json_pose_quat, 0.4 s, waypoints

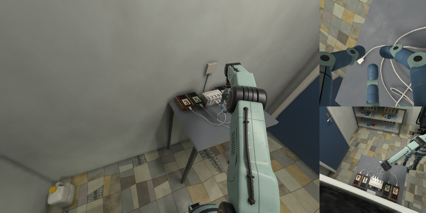R 421 -405 142, -48 6 -88, 87 -11 -48, 25, tips 0 -21 147, 18 10 146, -18 10 146. Base. Camera 50 183 713, 68 -23 -70, -32 -95 0
{"arm": {"position": [0.421, -0.405, 0.142], "rotation": [0.187, -0.727, -0.640, 0.162], "gripper": 0.025, "thumb": [0.000, -0.021, 0.147], "index": [0.018, 0.010, 0.146], "middle": [-0.018, 0.010, 0.146]}, "base": [0.000, 0.000, 0.000]}

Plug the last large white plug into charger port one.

{"arm": {"position": [0.400, -0.435, 0.136], "rotation": [0.167, -0.504, -0.802, 0.272], "gripper": 0.026, "index": [0.018, 0.010, 0.147], "middle": [-0.019, 0.010, 0.147]}}
